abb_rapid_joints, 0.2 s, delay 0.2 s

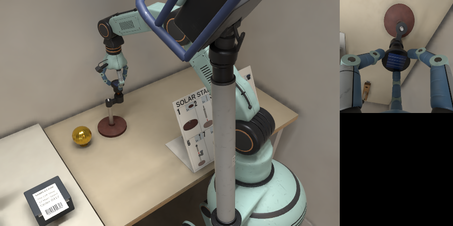R joints -3 29 77 0 64 25, 557 33 225, 0 1 -100, 93 -37 0, 49, tips 0 -33 146, 28 16 146, -28 17 146. Torso joints 220. Base. Camera -309 697 1020, 49 -56 -67, -75 -66 2
MoveAbsJ [-3.2,28.9,76.6,-0.2,64.4,25.1], vmax, fine, tool0;
g_MoveTo 48.9;
Set_thumb [0.0,-33.0,145.7];
Set_index [27.5,15.8,145.6];
Set_middle [-28.0,16.7,145.7];
Set_torso [219.8];
Set_base [0.0,0.0,0.0];

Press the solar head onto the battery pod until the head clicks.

MoveAbsJ [-3.4,29.5,77.4,-0.8,63.0,25.5], vmax, fine, tool0;
g_MoveTo 34.5;
Set_thumb [0.0,-13.2,138.3];
Set_index [2.1,1.7,133.5];
Set_middle [-2.1,1.3,133.3];
